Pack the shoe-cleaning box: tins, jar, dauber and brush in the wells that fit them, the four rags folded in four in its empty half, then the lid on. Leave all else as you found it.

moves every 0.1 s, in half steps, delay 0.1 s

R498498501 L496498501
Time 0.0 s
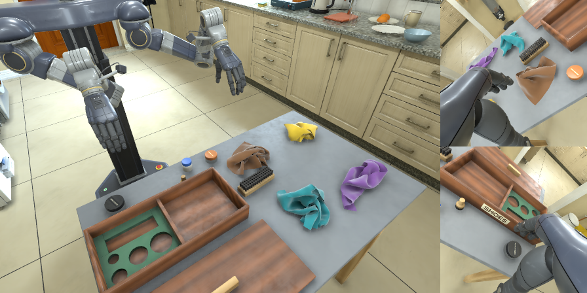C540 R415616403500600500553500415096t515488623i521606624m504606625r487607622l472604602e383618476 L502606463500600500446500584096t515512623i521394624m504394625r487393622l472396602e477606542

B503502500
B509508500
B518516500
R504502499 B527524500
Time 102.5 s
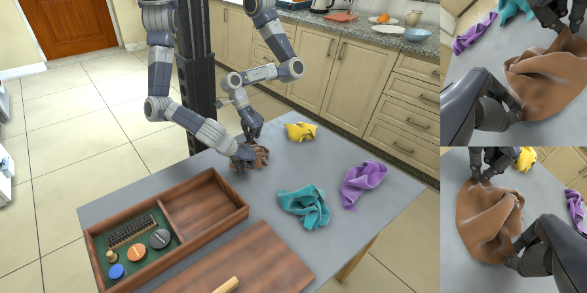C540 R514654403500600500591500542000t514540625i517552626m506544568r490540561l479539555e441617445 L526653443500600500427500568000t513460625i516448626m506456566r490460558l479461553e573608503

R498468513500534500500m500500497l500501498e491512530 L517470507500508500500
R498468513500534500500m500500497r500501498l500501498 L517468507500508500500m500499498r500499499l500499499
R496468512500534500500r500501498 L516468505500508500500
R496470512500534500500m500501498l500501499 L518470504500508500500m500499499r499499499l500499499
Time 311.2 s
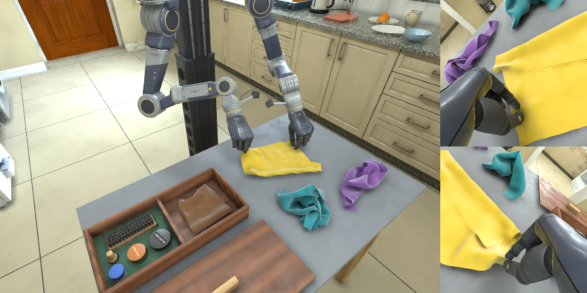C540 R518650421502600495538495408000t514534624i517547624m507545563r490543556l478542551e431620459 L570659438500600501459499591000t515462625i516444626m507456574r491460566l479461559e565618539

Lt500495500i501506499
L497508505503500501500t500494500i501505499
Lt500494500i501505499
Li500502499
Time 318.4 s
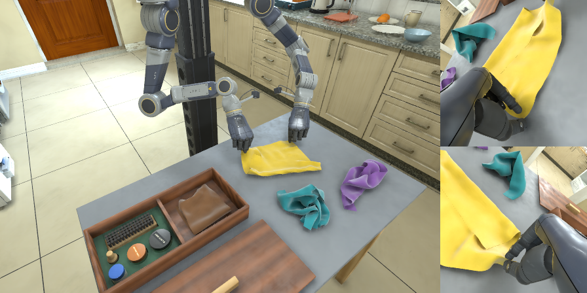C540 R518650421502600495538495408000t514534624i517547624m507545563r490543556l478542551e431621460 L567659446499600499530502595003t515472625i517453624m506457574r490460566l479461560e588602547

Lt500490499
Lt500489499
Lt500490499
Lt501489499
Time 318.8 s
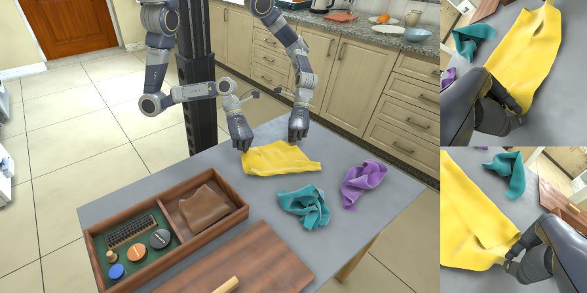C540 R518650421502600495538495408000t514534624i517547624m507545563r490543556l478542551e431621460 L567659446499600498530502595000t514467626i517453624m506457574r490460566l479461560e588602548

Lt501489499
Lt501488499
Lt501488498
Lt501487495i501507497l500500499
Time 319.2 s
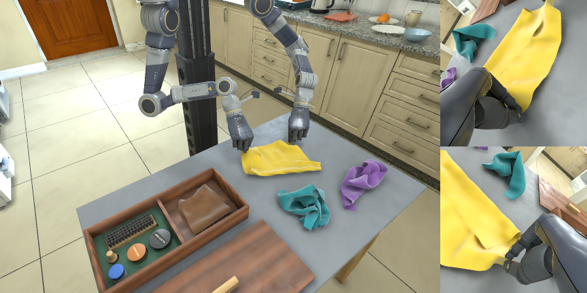C540 R518650421502600495538495408000t514534624i517547624m507545563r490543556l478542551e431621460 L567659446499600498530502595000t514463627i517451625m506457574r490460566l479461560e588602548

Lt502478493i503515494m500500497r500500497l500500497
Lt503472489i504521489
Li504520490m500500497r500500497l501500497
Lm500500497r500500497l501499497
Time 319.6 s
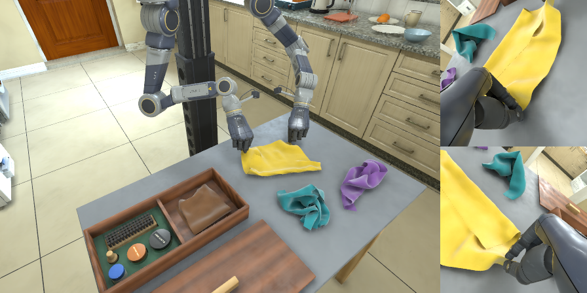C540 R518650421502600495538495408000t514534624i517547624m507545563r490543556l478542551e431621460 L567659446499600498530502595000t513461626i517453624m506457571r490460563l479461557e588602548

Lm500500497r500500497
Lm500500497r500500497l500500498
Lm500500497r500500497l500500498
L500502500m500500497l500500498
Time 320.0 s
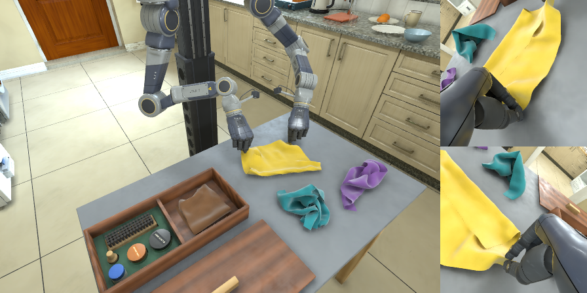C540 R518650421502600495538495408000t514534624i517547624m507545563r490543556l478542551e431621460 L567659446499600498530502595000t513461626i517453624m506456567r491460559l479460554e587602548

L500492500498494501500m500500497r499499498l500499498
L500482500498490501500m500500497
L496474501498492501500m500499498r500499499l500499499
L496474501497492499500r500499499l500499499
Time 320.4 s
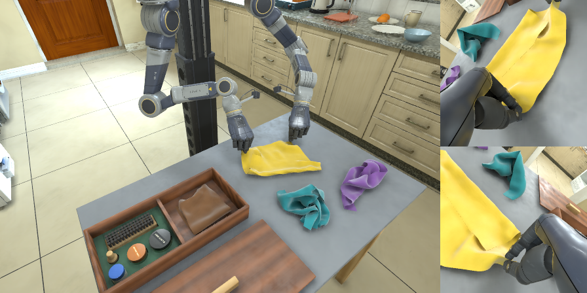C540 R518650421502600495538495408000t514534624i517547624m507545563r490543556l478542551e431621460 L567657446498600497526503597000t512460626i517453624m506456564r490459557l479459552e587603549

L498476501497490499500m500499499r500499499
L498476501498490501500r500499499
L498476501498492501500r500498499
L498482501498494501500
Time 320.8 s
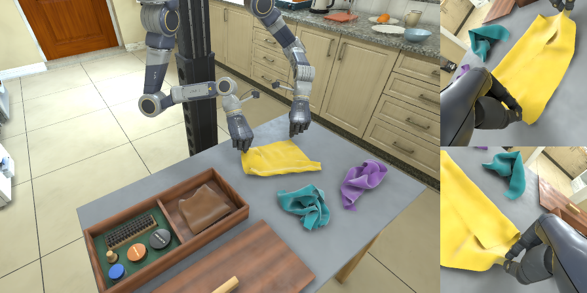C540 R518650421502600495538495408000t514534624i517547624m507545563r490543556l478542551e431621460 L567651446499600495518505598000t512460626i517453624m506455562r490458556l478458551e585604550

Lt503497499i500496501m500500502r499500501l500500501
Lm500501505r500502505l501501504
Lt502495498i500499500m500501507r500502506l501502505
Lt502493498i501504499
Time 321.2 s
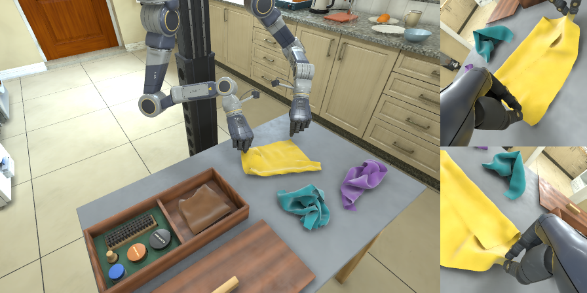C540 R518650421502600495538495408000t514534624i517547624m507545563r490543556l478542551e431621460 L567650446499600495517505598000t514460625i517448625m506456566r490459559l479459554e584604551

Lm500500502r500500501l500500501
Lt501494498m500500499
L496498501t501495498i500503499m500500499
hold
L496500501m500500501
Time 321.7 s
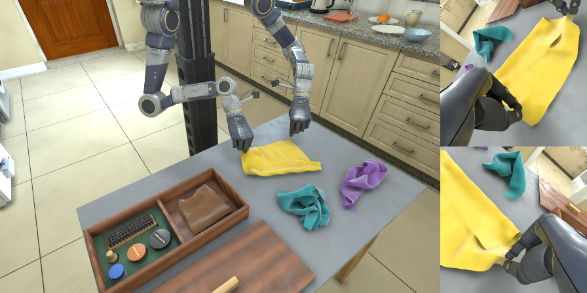C540 R518650421502600495538495408000t514534624i517547624m507545563r490543556l478542551e431621460 L567650446499600495517505598000t513460625i518449626m506456569r490459561l479460556e584604550

hold
Lm500500499
Lm500500499r500500499l500500499
hold
hold
Lt501495498i501503499
hold
hold
Li500502499
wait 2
L501502502502504499500t501497499i500501500
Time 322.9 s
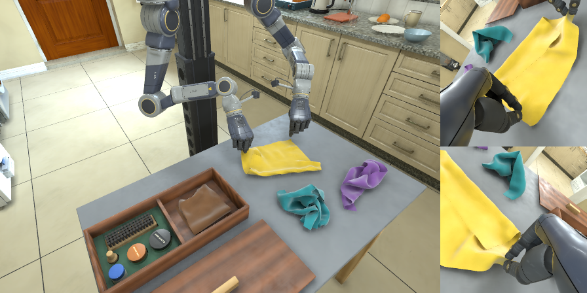C540 R518650421502600495538495408000t514534624i517547624m507545563r490543556l478542551e431621460 L567650446499600495517505598000t513460624i518449625m506456568r490459561l478460555e584605550

L501506504504508499500t501505500i499493501m500500502r500500502l501500502
L501508504504508499500t501515500i499484501m500500505l501501504
L499508504504508499500t501518500i498481500m500500505r500500502l500501504
L499508504504510499500t500513500i498487500r500500502
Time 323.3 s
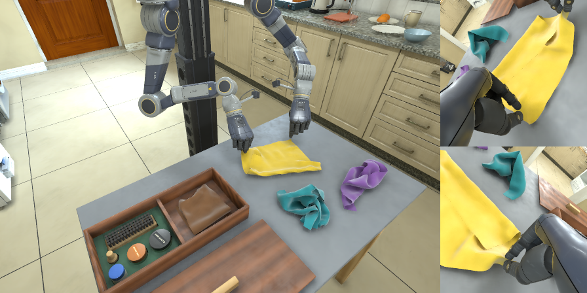C540 R518650421502600495538495408000t514534624i517547624m507545563r490543556l478542551e431621460 L567651446499600497521503598001t514465624i517442626m506456571r490459562l479460557e586603549

L499508504502510499500t500505500i499495499r500500502
L501508502502508499500m500500501r500500502
L501508504504508499500r500500502
L501506504504510499500t500499500i499500500
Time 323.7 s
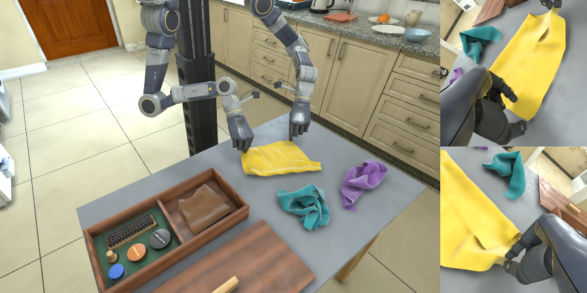C540 R518650421502600495538495408000t514534624i517547624m507545563r490543556l478542551e431621460 L568654447499600500529500596019t514477624i516430625m506456574r490459565l478461559e589601548

L499506503504508499500
L499504503i499501500
L499500503500502500500e508494497
Li500501500
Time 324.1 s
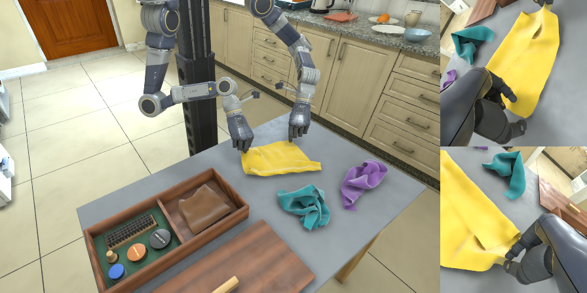C540 R518650421502600495538495408000t514534624i517547624m507545563r490543556l478542551e431621460 L568655447500600502533498594018t515476624i515430625m507456574r490459566l478461559e591600547

hold
L498500501
L498510501
L498520501
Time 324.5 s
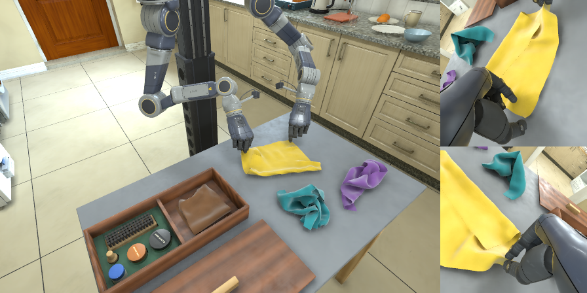C540 R518650421502600495538495408000t514534624i517547624m507545563r490543556l478542551e431621460 L568655448500600502534498594018t515476624i515430626m507456574r490459566l478461559e591600547

L498522501
L499520503
L499512503
hold
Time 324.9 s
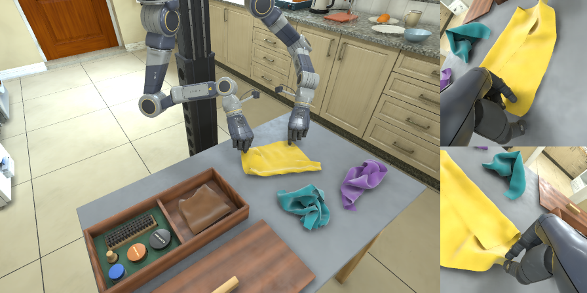C540 R518650421502600495538495408000t514534624i517547624m507545563r490543556l478542551e431621460 L568659447500600502534498594018t515476624i515431625m507456574r490459566l478461559e589601547

hold
hold
Lt500495500i500505500
hold
Lt500495500i500505500
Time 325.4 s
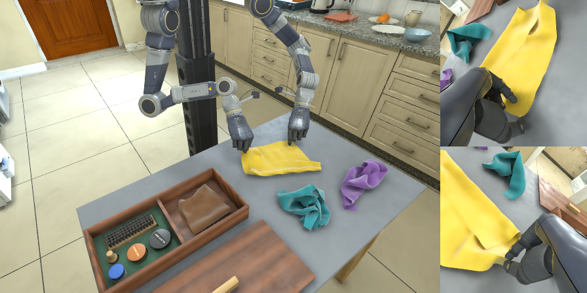C540 R518650421502600495538495408000t514534624i517547624m507545563r490543556l478542551e431621460 L568659447500600501534499594015t515474624i515432625m507456574r490459566l478461559e589601547

Lt500496500i500506500
Lt501496500i501506500
L501508504504500499500t500496500i501506500
Lt500496500i501507500
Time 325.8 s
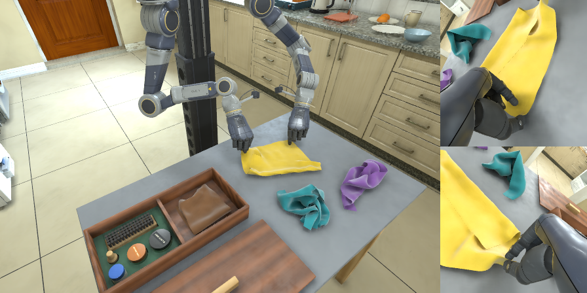C540 R518650421502600495538495408000t514534624i517547624m507545563r490543556l478542551e431621460 L568659447500600501534499594007t515468624i515437626m507456574r490459566l478461559e589601547

Lt500496500i501507500
L500508506t500496500i501508499
Lt500496500i501508499
Lt500496500i501507499
